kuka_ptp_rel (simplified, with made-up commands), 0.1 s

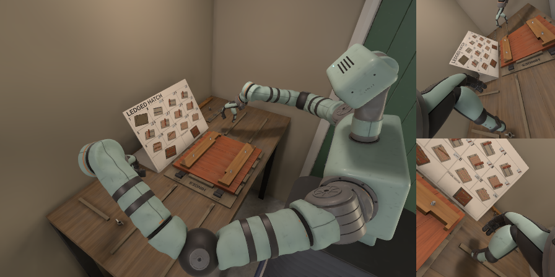R joints 60 62 -34 104 78 -96 81, 607 -265 108, 0 2 -100, 100 -10 0, 42, tips 13 12 104, 17 67 105, 4 67 105. L joints 69 59 -11 68 124 -116 -1, 618 354 212, 0 -1 -100, -58 82 -1, 74, tips 12 4 104, 18 -82 105, 3 -83 105. Torso joints 164. Base. Camera 191 628 713, 41 -68 -60, -85 -52 1

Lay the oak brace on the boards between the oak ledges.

R: PTP_REL {A1 -1.90, A2 2.80, A3 1.65, A4 -0.05, A5 0.87, A6 1.67, A7 -1.96}
R: GRIP(44.4)
